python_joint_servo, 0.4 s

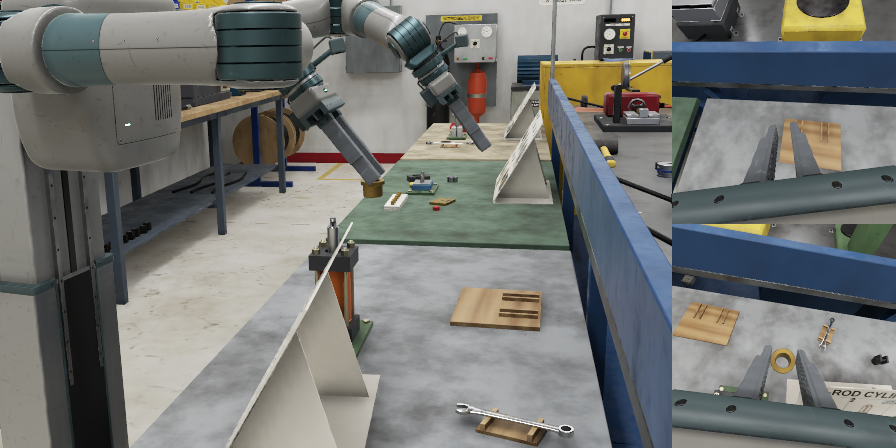R joints 91 13 -91 131 -128 101 106, 529 31 337, 62 9 -78, 15 -99 0, 38. L joints 114 68 -120 121 -122 70 81, 630 442 333, 54 20 -82, 34 -94 0, 20. Torso joints 831. Base. Camera 937 -1200 561, -35 91 -23, 94 35 -3
right.servo_j([1.581, 0.233, -1.596, 2.294, -2.226, 1.762, 1.851])
right.gripper.move(0.038)
left.servo_j([1.993, 1.179, -2.094, 2.113, -2.124, 1.222, 1.408])
left.gripper.move(0.020)
torso.move(0.831)
base.move(0.000, 0.000, 0.000)

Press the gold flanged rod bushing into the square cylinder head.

right.servo_j([1.752, -0.063, -1.729, 2.291, -2.075, 1.734, 2.220])
right.gripper.move(0.028)
left.servo_j([1.991, 1.177, -2.094, 2.113, -2.126, 1.222, 1.411])
